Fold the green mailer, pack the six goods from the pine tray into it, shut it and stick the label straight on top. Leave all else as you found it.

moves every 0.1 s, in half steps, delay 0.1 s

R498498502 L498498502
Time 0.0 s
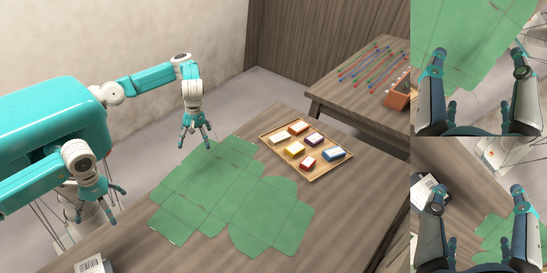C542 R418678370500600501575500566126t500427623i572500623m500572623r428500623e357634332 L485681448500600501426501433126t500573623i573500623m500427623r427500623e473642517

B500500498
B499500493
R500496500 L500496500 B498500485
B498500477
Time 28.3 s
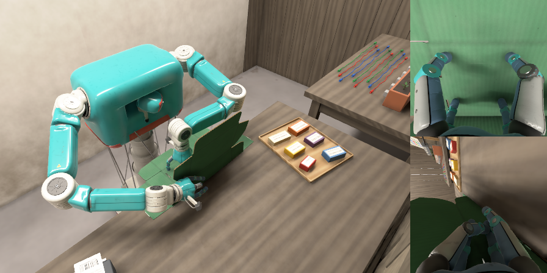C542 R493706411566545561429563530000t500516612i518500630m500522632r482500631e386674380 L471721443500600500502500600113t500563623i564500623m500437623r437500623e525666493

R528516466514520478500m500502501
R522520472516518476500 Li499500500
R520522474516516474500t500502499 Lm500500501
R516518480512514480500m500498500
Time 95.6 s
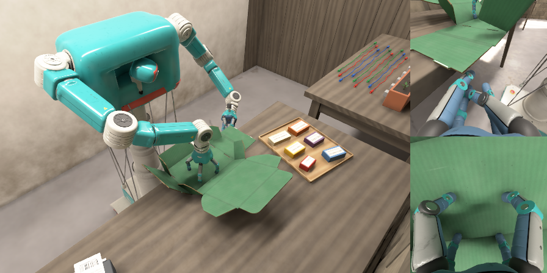C542 R492721442501600500599499484098t500444623i557500622m500556623r444500623e430641414 L519732512477530408426432496000t500479612i518500630m500475631r482500631e492673604

L504436492500504500500m500503499
Rt500499500 L500434490500506500500
Rm500500501 L500434480500510500500
Rr506500502 L504438470502516500500m500503499e554466501
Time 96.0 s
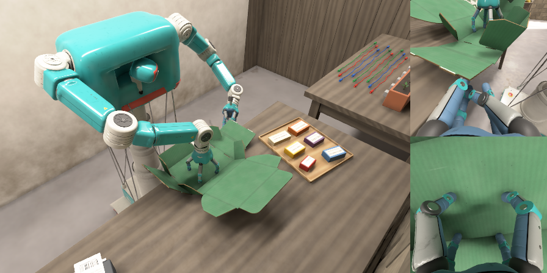C542 R492721442500600500599500484098t500444624i556500623m500556623r444500623e430641414 L519719509473531409426433499000t500479612i517500630m500475630r482500631e496667609

L508444462502524500500
Ri500500501 L511448456502528500500
L509452450504530498500m500503500
Rm500501500 L503460446506530498500i502500501
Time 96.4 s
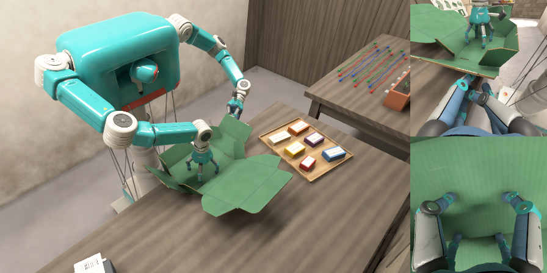C542 R492721442501600500599499484099t500444623i556500623m500556624r444500623e430641414 L520708503460532414426433510000t500479612i515500630m500476630r482500631e509661606

L495470442506526496500
Rt500499499 L485480438508522494500i504500501
L479484436510518492500
L477486438512518492500
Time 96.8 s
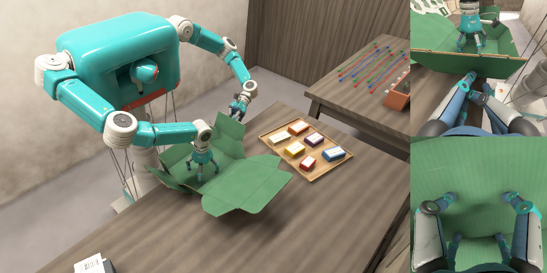C542 R492721442501600500599499484099t500443623i556500623m500556624r444500623e430641414 L517701489444539427427435522000t500479612i515500630m500475631r482500631e522659594

Rt500501500m500501499 L475488438514514490500i506500502
Ri499500501 L471492440514510488500
L465498444516506486500i506500501
L461506446516502486500i506500501
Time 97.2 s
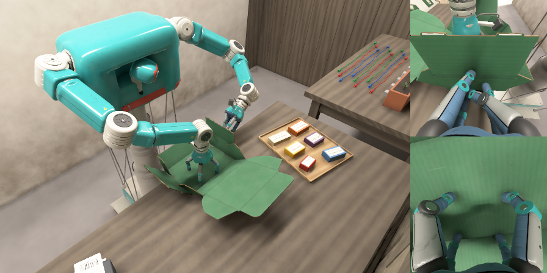C542 R492721442501600500599499484099t500444623i556500623m500557623r444500623e430641414 L511700476441551438424439522000t500479612i517500631m500475631r482500631e530658581

Rr506500501 L469508456512500488500i505500501
Rm500499500 L482506476506500494500
L510500508498500502500i507500501
L541494548486500514500
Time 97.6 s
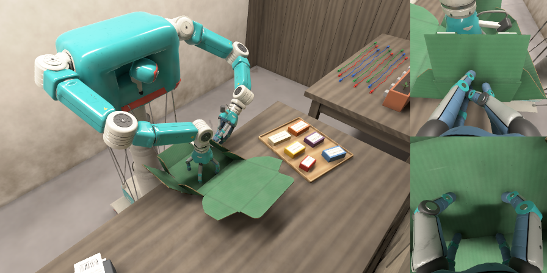C542 R492721442501600500599499484099t500444623i557500623m500557623r444500623e430641414 L506701470445560442420443519000t500479612i517500630m500475631r482500631e534656572

L559498579478496522500i505500501
L551512589476486520500m500503499
L541506590482482514500i502500501
L537476590492488508500i499500500
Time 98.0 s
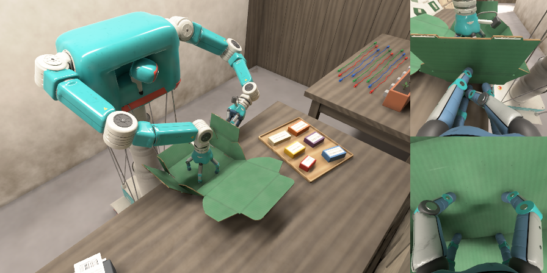C542 R492721442500600500599500484099t500444623i557500623m500556623r444500623e430641414 L515701483441544432426437523000t500479612i524500632m500475631r482500631e527658587

L539450580504498498500i496500499
L541440564518504486500i497500499
L542442540530506474500i499500500
Rr506500502 L536448514540510466500i502500500m500503500
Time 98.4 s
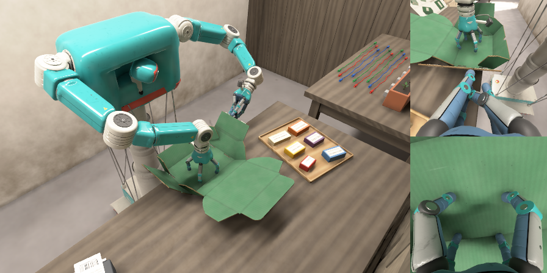C542 R492721442501600500599499484099t500444623i557500623m500556623r444500623e430641414 L524693501445547431424438519000t500479612i519500631m500475630r482500631e525646601

L530454496546510463500i502500500
L530458490548510461500i502500500
L526466492538508466500i499500500
L516482496520502482500
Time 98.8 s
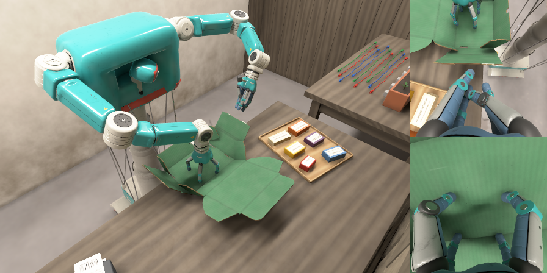C542 R492721442501600500599499484099t500444623i556500623m500556623r444500623e430641414 L532683503461583459408460507000t500479612i520500631m500475631r482500631e535626595

hold
hold
hold
Lt500503502i503500500m500503499r498500500
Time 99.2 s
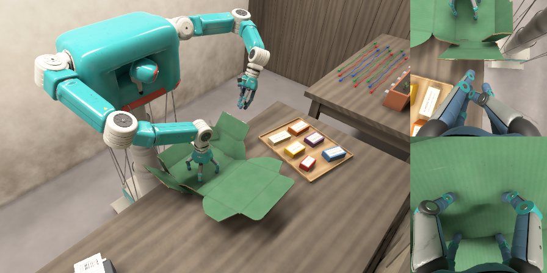C542 R492721442501600500599499484099t500444623i556500623m500556623r444500623e430641414 L533682503465587464407465505000t500479612i518500631m500475631r482500631e537624592

Lt500523514i516500502m500490501r485500502
Lt500550520i535500499m500470498r465500499
Lt500573514i547500494m500456494r453500494
Lt500573499i541500490m500460491r458500491
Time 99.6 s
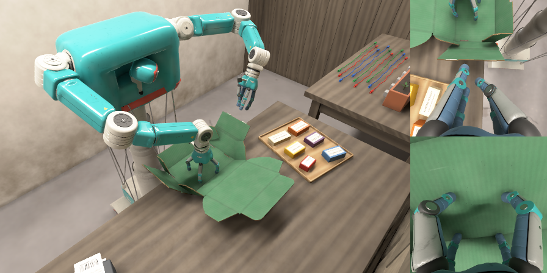C542 R492721442501600500599499484099t500444623i556500623m500556623r444500623e430641414 L533682503465586464407464505039t500512629i538500633m500459631r463500632e537624592

Li529500491
Lt500524492i517500493
Li509500495m500495498
Li506500496
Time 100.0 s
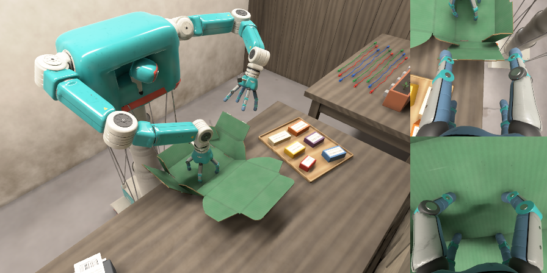C542 R492721442501600500599499484099t500444623i556500623m500556623r444500623e430641414 L533682503465586464407464505126t500572624i567500627m500427623r429500624e537624592

L504500492502502500500t500497500i501500498m500505502r503500501
Ri498500502r507500502 L508500478504506502500t500489503i490500501m500516505r514500504
L514500466504508502500t500495500i499500497m500505500r504500500
L514500460504510502500t500498499
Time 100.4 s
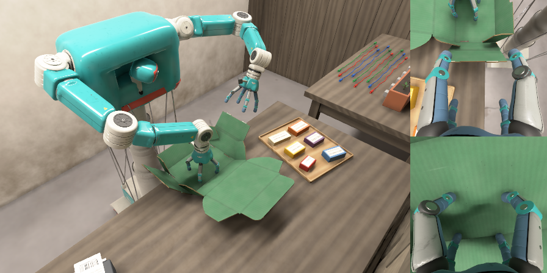C542 R492721442501600500599499484099t500444623i556500623m500556623r443500623e430641414 L533682501464587466407464506125t500569624i565500627m500431625r432500625e539626590

L514498460504510502500t500501497i505500496m500498497r498500497
L514498462506510502500t500498498i501500498m500500498r501500498
L514500464506510502500t500491501i487500502m500514502r513500502
L516500462504510502500t500497500i498500500m500502500r501500500
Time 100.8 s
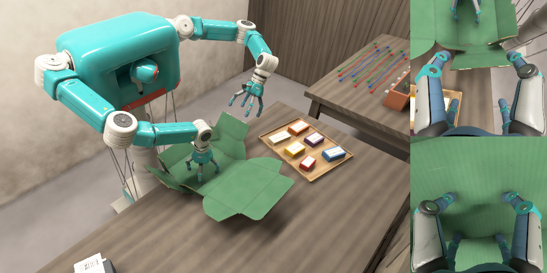C542 R492721442501600500599499484099t500444623i556500623m500556623r444500623e430641414 L537682492460587473408462513117t500565623i565500623m500435623r435500623e542632579

Rr507500501 L516500462504508502500t500496500i497500500m500503500r503500500
L514500462504508500500i500500499
L514500462506510500500t500498500i498500499m500503499r502500499
L514498462506510502500t500497500i497500499r503500499
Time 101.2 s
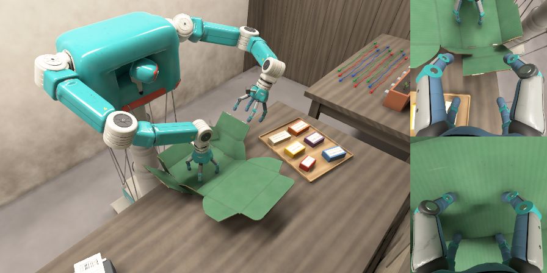C542 R492721442501600500599499484099t500444623i556500623m500556623r444500623e430641414 L539682485458588478410461517107t500560623i560500624m500440624r440500624e545635567

L514500462504510502500t500496500i497500500m500504500r503500500
L516500462504510502500i496500500m500504500r504500500
L516500462506508502500t500497500i495500500m500505500r505500500
L514500462504508502500t500497500
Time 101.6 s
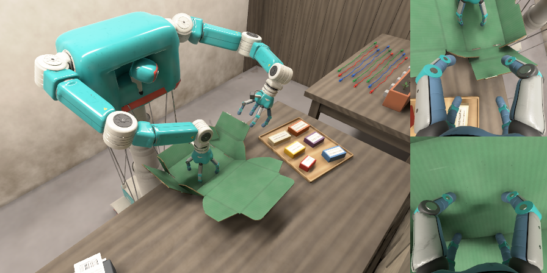C542 R492721442501600500599499484099t500444623i556500623m500556623r444500623e430641414 L542682476454588486412458523098t500556623i556500623m500445623r444500623e546636555

Ri498500501 L514500464504510500500i496500500m500505500r504500500
L514500464504510500500t500497500i495500500m500504500r505500500
L514500462506510502500t500496500i495500500m500505500r505500500
Rr507500502 L514500462506510502500i495500500m500504500r505500500
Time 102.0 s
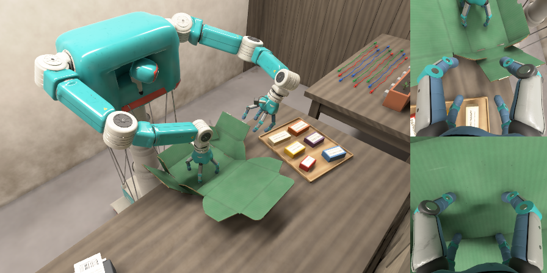C542 R492721442501600500599499484099t500444623i557500623m500556623r444500623e430641414 L545683468453588492415456528090t500553623i551500623m500450623r449500623e546636542

L514500462504508500500t500491500i495500500m500505500r505500500
L512504466504508500500t500497500i495500500m500505500r505500500
L506508472504508500500t500492500i495500500m500505500r505500500
L500514478t500497500i495500500m500505500r505500500
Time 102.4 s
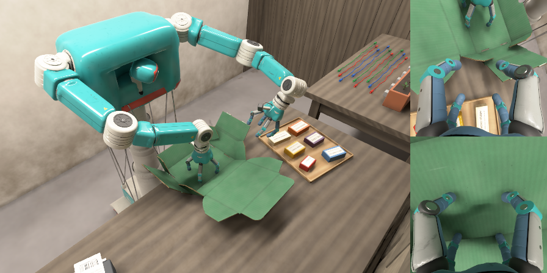C542 R492721442501600500599500484099t500444623i556500623m500556623r444500623e430641414 L547683460451587499417454532078t500546623i545500623m500455623r455500623e543634528

L496520486502502500500t500495500i495500500m500505500r505500500
L492524494t500495500i495500500m500505500r505500500
L486528496500502500500t500495500i495500500m500505500r505500500
L484532500t500495500i495500500m500505500r505500500
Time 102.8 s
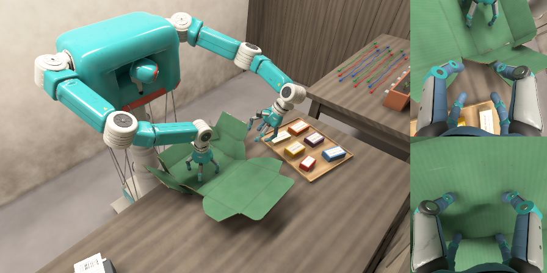C542 R492721442501600500599500484099t500444623i556500623m500556623r444500623e430641414 L546687458451587501418454533068t500541623i541500623m500460623r459500623e541635523

L484532500t500495500i495500500m500505500r505500500
L484532500
L486524498t500488497i483500496m500516496r517500496
L494512500t500498500i498500500m500502500r502500500
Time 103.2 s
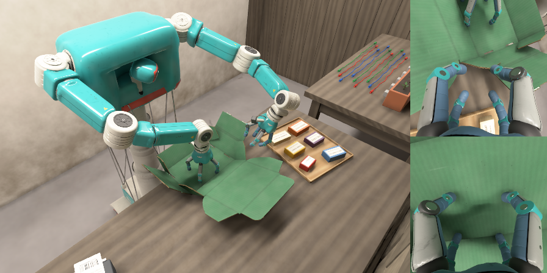C542 R492721442501600500599500484099t500444623i556500623m500556623r444500623e430641414 L542695458451587501418454534056t500535623i535500623m500466623r465500623e540639524

hold
hold
hold
L494508498502498498500t500498500i497500500m500503500r503500500
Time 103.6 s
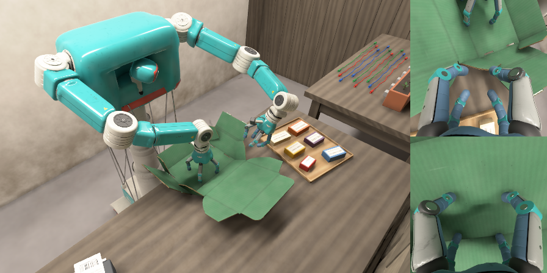C542 R492721442501600500599500484099t500444623i556500623m500556623r444500623e430641414 L541696458451587501418454534052t500533623i532500623m500468623r468500623e540640524

L486516498504496496500t500492498i488500497m500512497r512500497
L480526498504496496500t500497499i495500499m500505499r505500499
L478530498502498496500t500486495i481500493m500519493r519500493
L478538500502498498500t500501501i503500501m500497501r497500501
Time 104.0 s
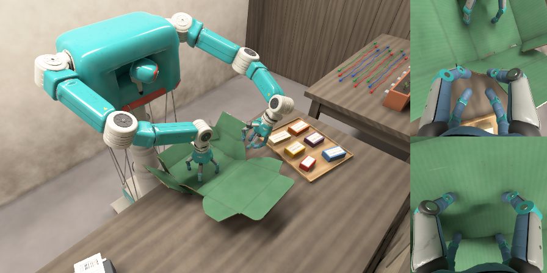C542 R492721442501600500599500484099t500444623i556500623m500556623r444500623e430641414 L538700458454589502416455530040t500528622i525500622m500475622r475500622e539641525

L480538500t500496499i493500498m500506498r507500498
L488524500t500506503i509500504m500490504r490500504
Li507500502r493500502
hold
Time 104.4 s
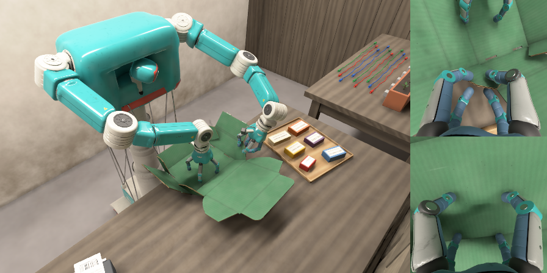C542 R492721442500600500599500484099t500444623i556500623m500556623r444500623e430641414 L534706458454589502415456530036t500526622i523500622m500477622r477500622e538645525

Ri497500502 Lt500501501i501500501m500499501r499500501
Rr508500502 Lt500496498i493500498m500507498r507500498
Lt500498500i498500500m500502500r502500500
Lt500493498i493500497m500509497r507500497
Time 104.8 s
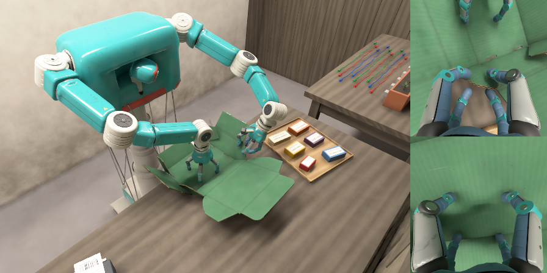C542 R492721442501600500599500484099t500444623i556500623m500556623r444500623e430641414 L534706458454589502415456530037t500526623i524500622m500475623r476500622e538645525

Lt500499501i499500501m500501501r501500501
Lt500496499i494500499m500506498r506500499
Lt500489495i484500493m500516492r516500493
Lt500497499i497500499m500504499r503500499
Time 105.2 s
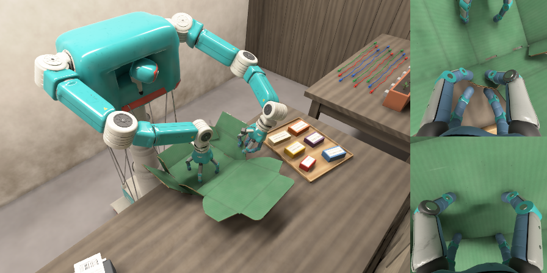C542 R492721442501600500599500484099t500444623i556500623m500556623r444500623e430641414 L534706458454589502415456530028t500522622i520500622m500480622r480500622e538645525

Lt500501502i503500503m500497503r497500503
Lt500503502i502500502m500497503r498500502
Lt500492497i489500495m500510495r511500495
Lt500500501i502500501m500497501r498500501
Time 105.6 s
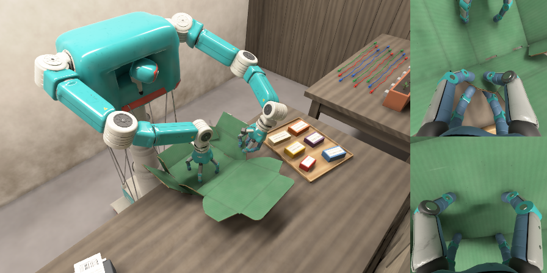C542 R492721442501600500599500484099t500444623i556500623m500556623r444500623e430641414 L534706458454589502415456530023t500519622i517500622m500483622r483500622e538645525

Lt500500502i503500503m500497503r497500503
Lt500501501i500500501m500499502r500500501
Lt500490495i485500493m500515493r515500493
Lt500480488i471500481m500529481r528500481
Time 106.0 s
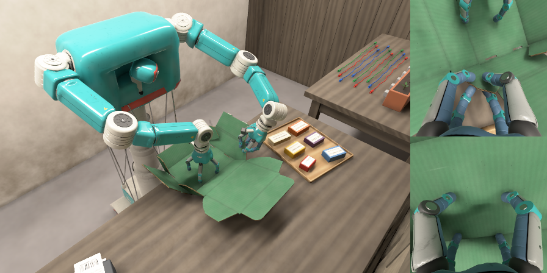C542 R492721442501600500599500484099t500444623i556500623m500556623r444500623e430641414 L534706458454589502415456530021t500518623i516500623m500484623r484500622e538645525

Lt500501501i500500501m500500501r499500501
Rr508500501 Lt500499500i489500494m500507497r508500496
Lt500492495i480500486m500516489r518500488
Lt500489493
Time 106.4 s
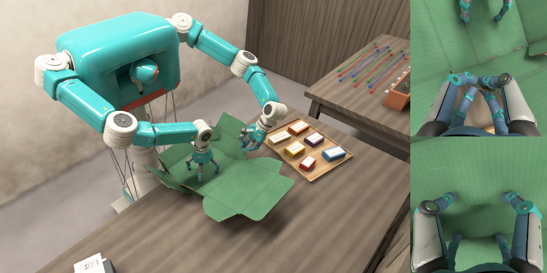C542 R492721442501600500599499484099t500444623i556500623m500556623r444500623e430641414 L534706458454589502415456530005t500511620i512500621m500492619r490500620e538645525

Lt500489492i476500482m500519485r521500484
Lt500483486i467500470m500527474r529500473
Lt500480485i465500466m500530470r532500469
Lt500480483i464500463m500531467r533500466
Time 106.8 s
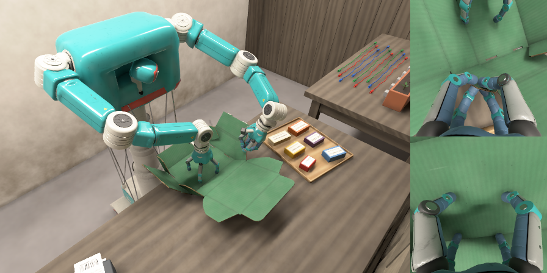C542 R492721442501600500599499484099t500444623i557500623m500556623r444500623e430641414 L534706457454589502415456530001t500508618i511500620m500494619r492500619e538645525

Lt500480484
Lt500480482
hold
hold
Ri496500501r507500502
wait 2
